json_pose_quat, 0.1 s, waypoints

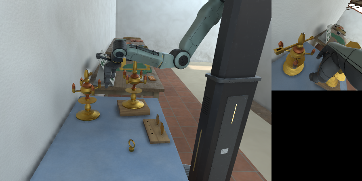R 218 587 235, 5 16 -99, 100 -9 4, 42, tips 20 14 148, 20 98 150, 8 52 89, -14 49 79. Base. Camera -868 774 602, 89 -31 -35, -31 -95 5
{"arm": {"position": [0.218, 0.587, 0.235], "rotation": [0.042, -0.735, -0.673, -0.072], "gripper": 0.042, "thumb": [0.020, 0.014, 0.148], "index": [0.020, 0.098, 0.150], "middle": [0.008, 0.052, 0.089], "ring": [-0.014, 0.049, 0.079]}, "base": [0.000, 0.000, 0.000]}

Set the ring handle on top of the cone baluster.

{"arm": {"position": [0.207, 0.561, 0.213], "rotation": [0.031, -0.724, -0.687, -0.052], "index": [0.020, 0.099, 0.150], "middle": [0.008, 0.053, 0.088]}, "base": [0.000, 0.000, -0.001]}
